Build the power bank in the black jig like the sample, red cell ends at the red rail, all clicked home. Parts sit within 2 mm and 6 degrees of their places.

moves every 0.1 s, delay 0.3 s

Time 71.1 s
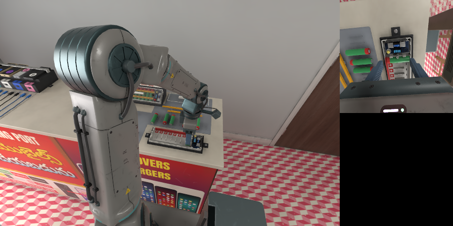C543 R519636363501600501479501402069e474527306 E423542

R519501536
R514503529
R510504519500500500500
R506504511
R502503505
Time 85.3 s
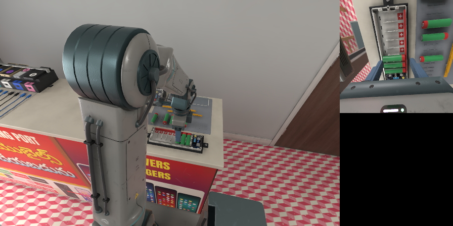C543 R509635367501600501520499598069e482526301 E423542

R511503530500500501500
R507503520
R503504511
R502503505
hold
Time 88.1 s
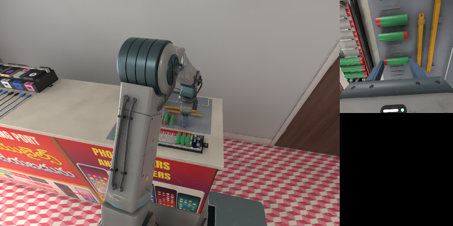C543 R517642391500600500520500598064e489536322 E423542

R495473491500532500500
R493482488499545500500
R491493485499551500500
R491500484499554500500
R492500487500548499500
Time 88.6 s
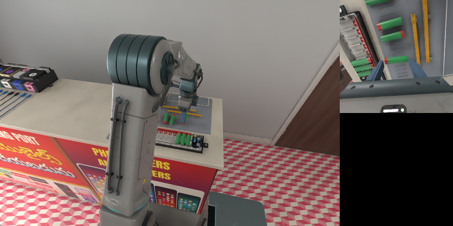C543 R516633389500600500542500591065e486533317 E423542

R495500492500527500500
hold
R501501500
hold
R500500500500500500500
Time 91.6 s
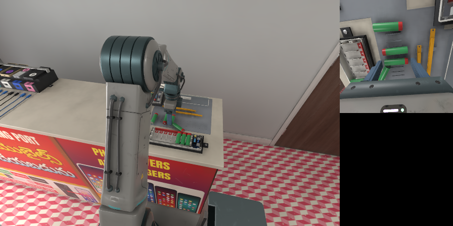C543 R500642394500600500523500597073e482535322 E423542

hold
R500500500500500500477
hold
hold
hold
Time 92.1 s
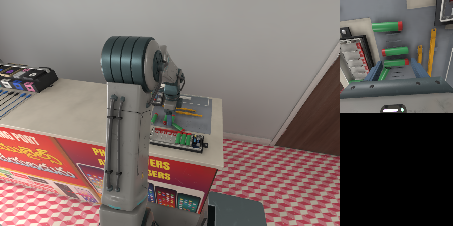C543 R500643394500600500523500597073e482536322 E423542

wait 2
R500492499
R500483497
R500475488
R501473476500499500500
R501480462
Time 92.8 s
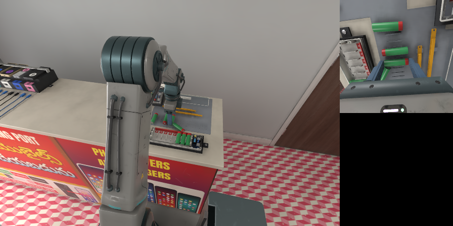C543 R500642394500600500523500597064e482535322 E423542

R502490454500499499500
R502499455500499499500
R502502461
R502504470
R501505478500499500500
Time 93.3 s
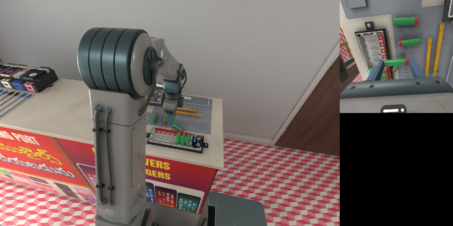C543 R501632380500600501522499598064e480528307 E423542

R500505487
R500505493
R500504498
R500503500
hold
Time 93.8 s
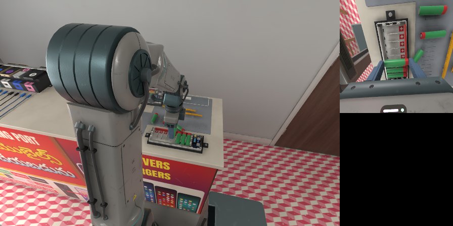C543 R502634366501600501521499598064e479524296 E423542

hold
hold
R500504499
R500509499
R500512500
R500512500
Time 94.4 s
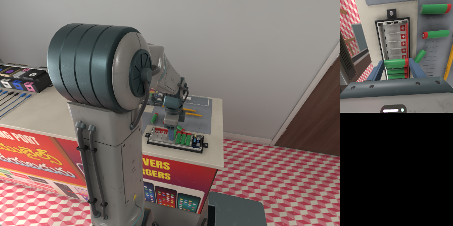C543 R502635365501600501521499598064e479524297 E423542

R500510500
R500509500
R500509500
R500508500
hold
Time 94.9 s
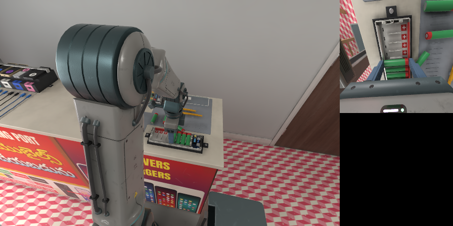C543 R502640365501600501521499598064e480525300 E423542

R500506500
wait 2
R500503500
R500500500500500500510
R500500500500500500505
hold
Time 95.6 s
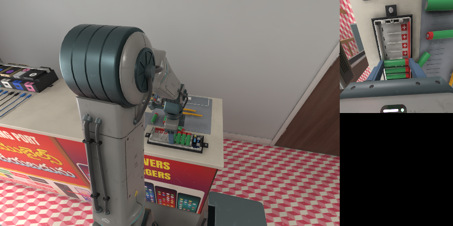C543 R502641365501600501521499598064e480526301 E423542

hold
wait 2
R500490500500501500500
R501481501500506500500
R503479506500521500500
R505485511500537500500
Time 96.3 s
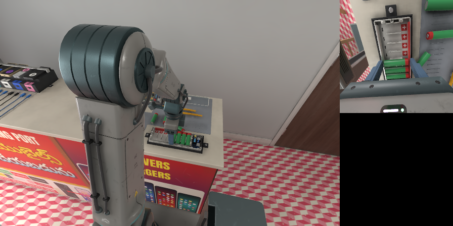C543 R502641365501600501521499598069e480526301 E423542

R506493515500549500500
R506498515500554500500
R507500515500557501500
R507500516500557501500
R507500517500557500500e500506516
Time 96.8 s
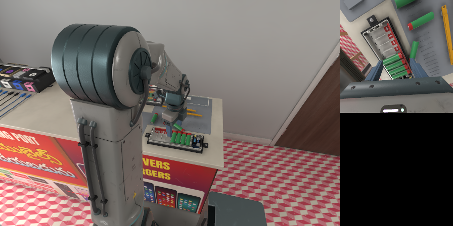C543 R503634368501600501554499584069e479525300 E423542

R507500516499556500500
R507500514499552501500
R506501513500547500500
R505502511500538500500
R503502508500530500500
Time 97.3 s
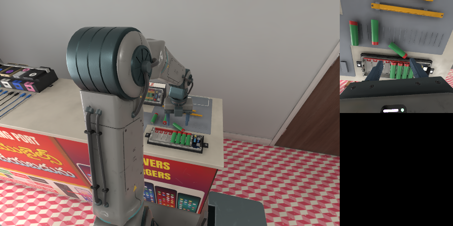C543 R507633377501600500599499489069e478528308 E423542

R503503505500520500500
R501504503500512500500
R501504501500506500500
hold
R500501500
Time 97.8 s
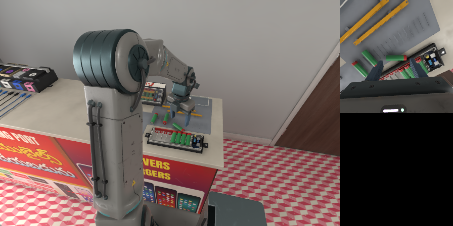C543 R509634382500600500574500433069e476531314 E423542

hold
hold
R499508499
R499516499500499500500
R499518499
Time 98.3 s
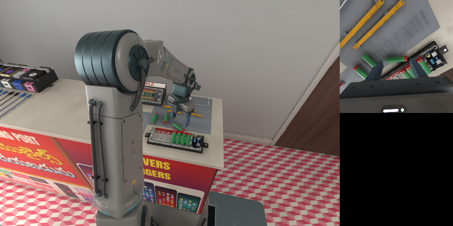C543 R510635382500600500570500429069e476531315 E423542

R500513500
R500507500
R500504500
hold
hold
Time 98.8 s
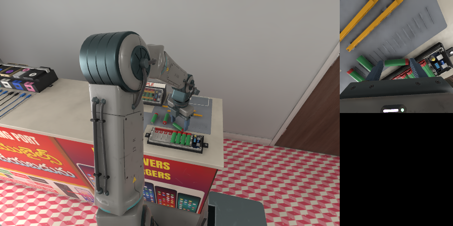C543 R509642382500600500571500430069e476533318 E423542

hold
R500500500500500500481
hold
hold
hold
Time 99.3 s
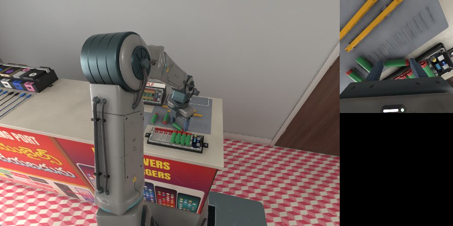C543 R509642382500600500571500430066e476533319 E423542

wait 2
R500491499
R500482499500497500500
R497474496501486500500
R494473493501472500500
R491481489500460500500
R489492487500452500500
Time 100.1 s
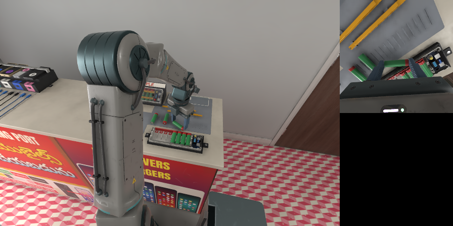C543 R509638382500600500573500432064e476532317 E423542

R488499487500448500500
R489500486500447499500
R489500486500447500500
R489500486500448500500
R489500487500449500500
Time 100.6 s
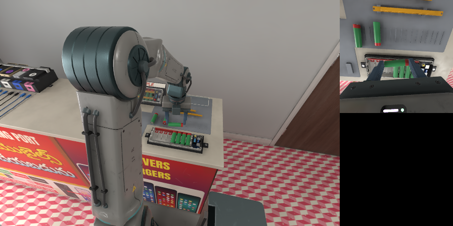C543 R504632376500600500600500503064e477527306 E423542

R489500488500452500500
R491501489500457500500
R492501491500463500500
R493503492500471500500
R495504494500478500500
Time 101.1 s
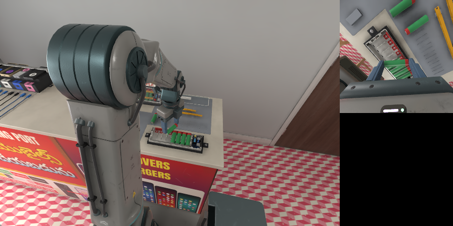C543 R499632369500600500560500580064e478525299 E423542

R497506496500486500500
R499506498500492500500
R500505500
R500503500
R500501500500500500500
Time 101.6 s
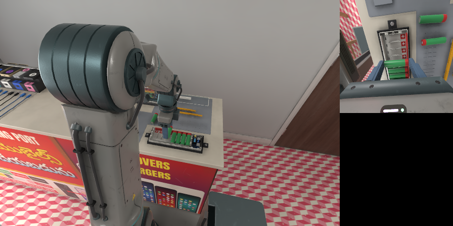C543 R496634366501600500522500598064e477524296 E423542

hold
hold
R500504500
R500509500
R500512500
R500512501
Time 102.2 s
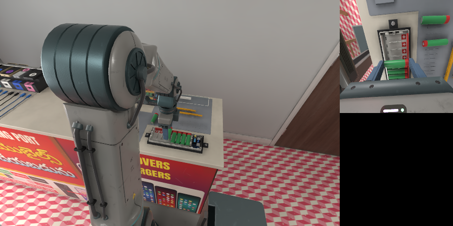C543 R496635366501600500520500598064e478524297 E423542

R500510500
R500509500
R500509500
R500507500
R500506500
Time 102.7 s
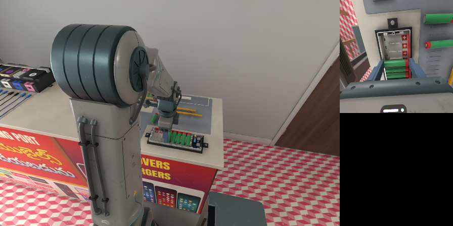C543 R496640366501600500520500598064e478525300 E423542

hold
hold
R500503500
R500500500500500500510
R500500500500500500505
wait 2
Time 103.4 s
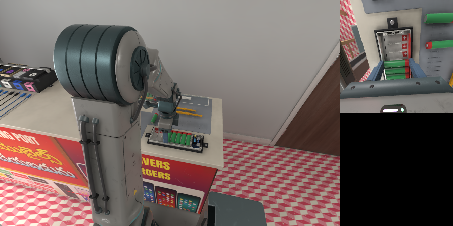C543 R496641366501600500520500598064e478526301 E423542

hold
hold
R500490501
R499482506
R498480522
R496485539500500500511
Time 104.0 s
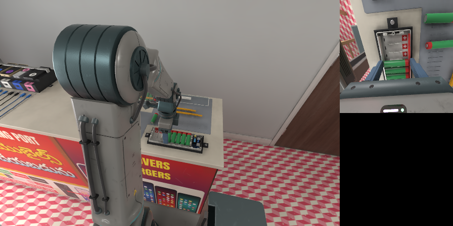C543 R496641366501600500520500598069e478525301 E423542

R495492550e504512533
R495497550500500501500
R497501542
R497503533
R497504522
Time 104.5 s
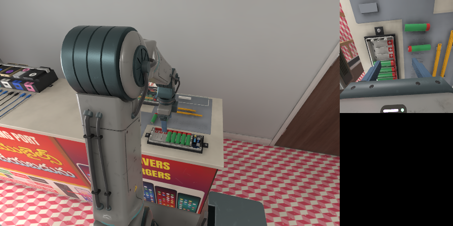C543 R495634377501600500520500598080e478528307 E423542

R499503513
R500503505
R500502501
hold
hold
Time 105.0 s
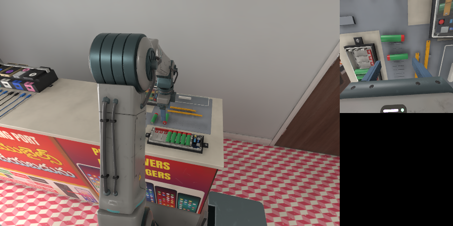C543 R493635395500600500520500598080e479533319 E423542

hold
R501508500500500500493
R502516500
R501518500
R500514500
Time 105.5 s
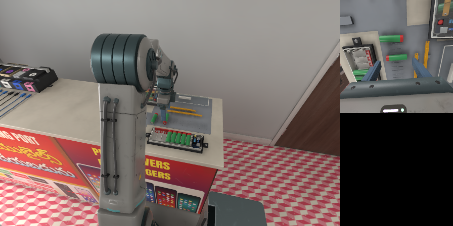C543 R493635396500600500520500598080e479534319 E423542

R500508500
R500504500
hold
hold
hold
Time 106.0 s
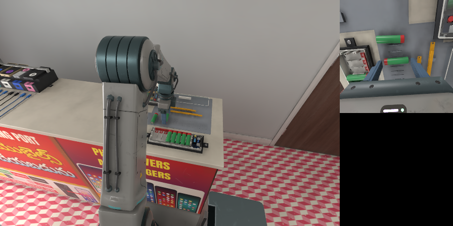C543 R493642396500600500520500598073e479535323 E423542

R500500500500500500477
hold
hold
hold
hold
hold
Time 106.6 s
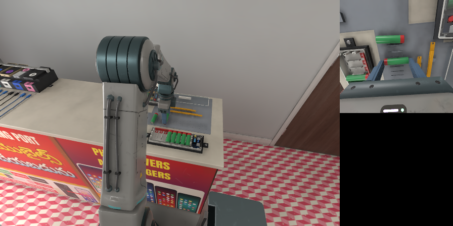C543 R493642396500600500520500598064e479536323 E423542

R500491500
R500481499500503500500
R500473494500516500500
R499472490500531500500
R499481486499544500500
R499492483499552500500
R499500482499555500500
R498501482500556499500
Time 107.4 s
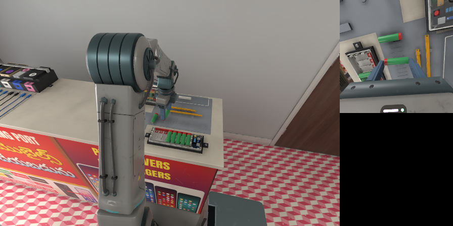C543 R493633394500600501541499591064e478532317 E423542

R499500483499556499500
R499500483499555500500
R499500483500555500500
R499500482500556499500
R499500482500556499500
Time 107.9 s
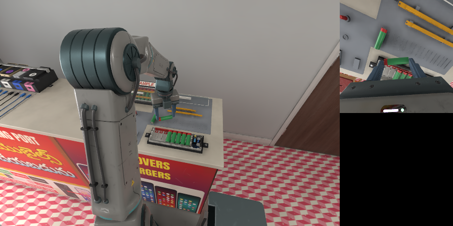C543 R493631386501600500596499528064e473529311 E423542

R499500483500556500500
R499500483500555500500
R499499483500553500500
R499500485500547499500
R499501487500541500500
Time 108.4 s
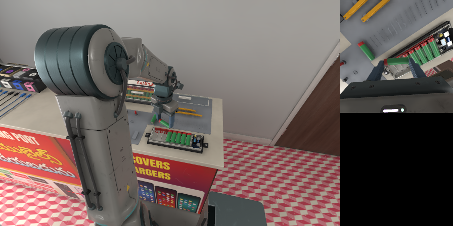C543 R493632376501600500569499428064e469527304 E423542

R499503490500534500500
R499505492500526500500
R500506495500517499500
R500507497500510500500
R500505499500504500500
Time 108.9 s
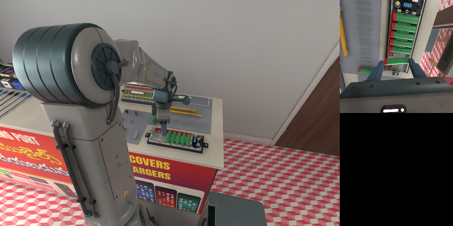C543 R492632369501600500497500400064e468525299 E423542

R500503500
R500501500
hold
hold
R500505500
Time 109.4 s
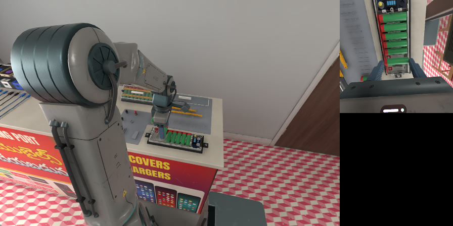C543 R492635367501600500480500402064e468525299 E423542

R500509500500501500500
R499512500
R499511500
R500510500
R500509500
R500509500
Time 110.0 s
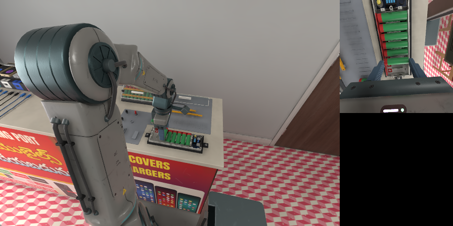C543 R492638367501600500479500402064e467526301 E423542

R500508500
hold
hold
R500504500
R500501500
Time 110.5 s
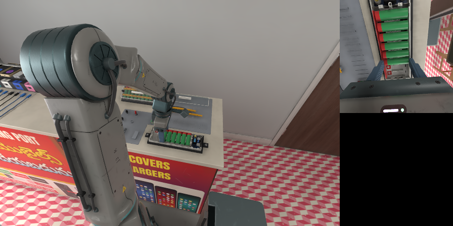C543 R492641367501600500479500402064e466527304 E423542

R500500500
R500500500500500501510
R500500500500500501505
hold
hold
hold
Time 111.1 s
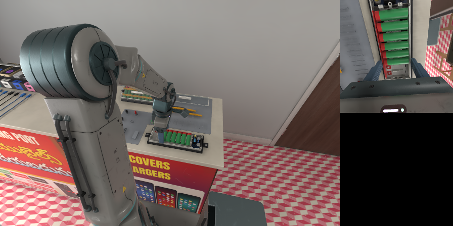C543 R492641367501600500479500402074e466527303 E423542

hold
R500490501
R497481506
R490480522500501500500e499501503
R482487539500502500511
R478494550500503500500
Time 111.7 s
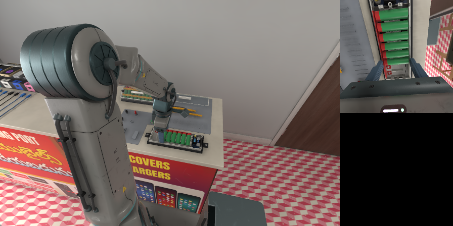C543 R492641367501600500479500402069e466526303 E423542

R477498550500503500500
R481501542500502501500
R485503533500502501500
R490504522
R494504513
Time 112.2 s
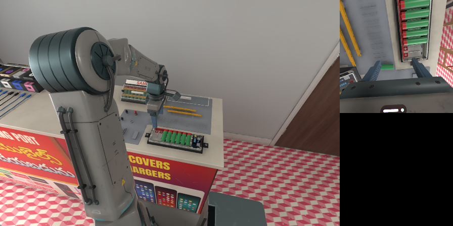C543 R485633383501600500476500403080e462531312 E423542

R498503506
R500502502
hold
hold
hold
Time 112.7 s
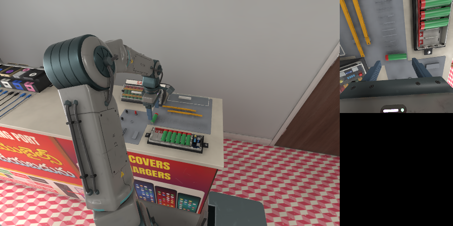C543 R478635396500600500474500403080e458536321 E423542

R500508500500501500493
R500515500
R500517500
R500512500
R500507499
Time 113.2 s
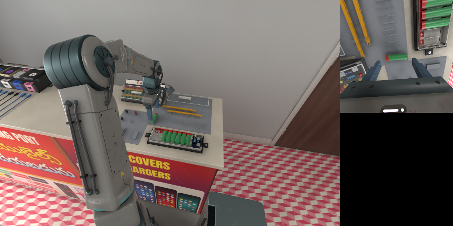C543 R478636397500600500473500404073e458536322 E423542

R500504500
hold
hold
hold
R500500499500500500477
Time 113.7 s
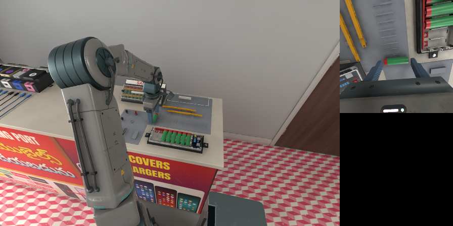C543 R478642396500600500473500404073e457538324 E423542

hold
hold
R500500500
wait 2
R500492500
R501483498
R504475488
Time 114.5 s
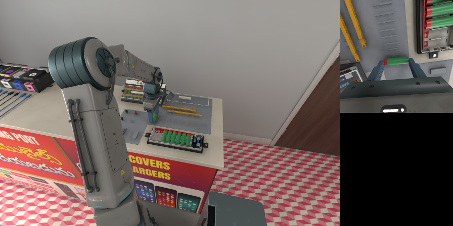C543 R478642396500600500473500404064e457538324 E423542

R507473475500499500500
R510480462500497500500
R513490455500497499500
R513499456500497499500
R511502462500497499500
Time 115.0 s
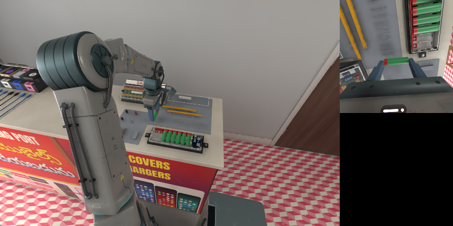C543 R480632390500600500474500403064e459533317 E423542

R508504470
R506505478
R504506487499499500500
R502506494
R500505499
